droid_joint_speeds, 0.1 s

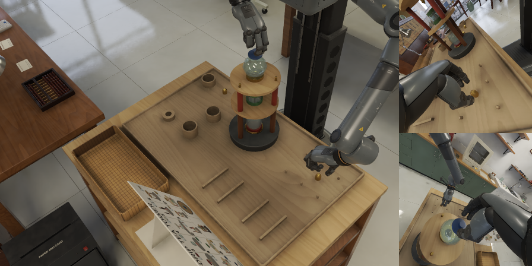R joints 120 38 -93 112 105 -32 24, 425 198 419, -2 4 -100, 25 97 3, 33, tips 16 22 124, 26 72 125, 6 72 125, -13 40 66. L joints 41 89 -83 78 154 -54 -114, 392 499 68, 0 0 -100, -26 97 0, 33, tips 17 -22 124, 26 -72 125, 6 -71 125, -13 -40 67. Torso joints 774. Base. Camera 1092 943 1173, -33 -57 -75, -81 58 -9

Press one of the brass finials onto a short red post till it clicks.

[0.15, 0.25, -0.08, 0.16, -0.01, -0.01, 0.24, 0.65, 0.000, 0.000, 0.000, 0.000, 0.000, 0.000, 0.000, 0.000, 0.000, 0.000, 0.000, 0.000, -0.01, -0.03, 0.00, -0.02, 0.00, 0.01, 0.00, 0.65, 0.000, 0.000, 0.000, 0.000, 0.000, 0.000, 0.000, 0.000, 0.000, 0.000, 0.000, 0.000, 0.010, 0.000, 0.000, 0.00]
